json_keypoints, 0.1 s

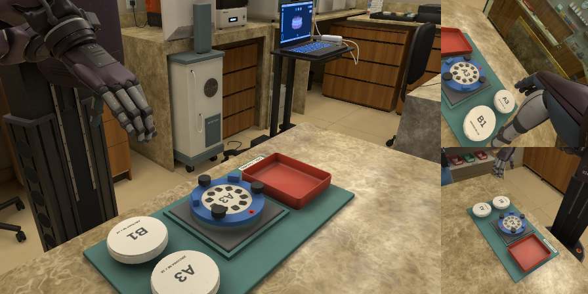R 439 -332 227, 0 0 -100, 100 0 0, 81, tips 13 -10 103, 18 89 104, 3 90 105, -11 90 102, -24 88 86. Base. Camera 767 -692 427, -38 81 -45, 90 43 0
{"arm": {"points": [438.8, -332.8, 347.0, 388.2, -332.4, 227.1, 488.8, -332.4, 226.9], "thumb": [12.5, -10.4, 103.3], "index": [17.8, 89.0, 104.3], "middle": [3.3, 89.6, 105.3], "ring": [-10.6, 89.9, 102.2], "little": [-23.7, 87.8, 85.8]}, "base": [0.0, 0.0, 0.000]}

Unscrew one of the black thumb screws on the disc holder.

{"arm": {"points": [439.5, -330.1, 347.7, 389.1, -330.0, 227.7, 489.7, -329.9, 227.6]}, "base": [26.1, -32.5, 0.031]}
